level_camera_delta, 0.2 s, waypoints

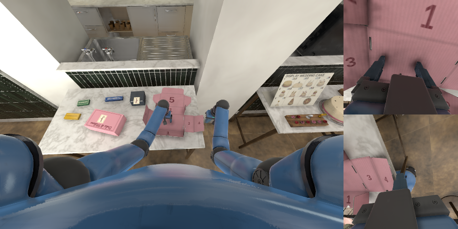R 280 817 409, -17 98 1, 98 17 -9, 0. L -55 847 428, 0 100 0, 100 0 -9, 85. Base. Head 0 60. Camera 865, 0 87 50, 100 0 0

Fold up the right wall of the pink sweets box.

R500501499500500499501 L500500498 B500500500 E499500
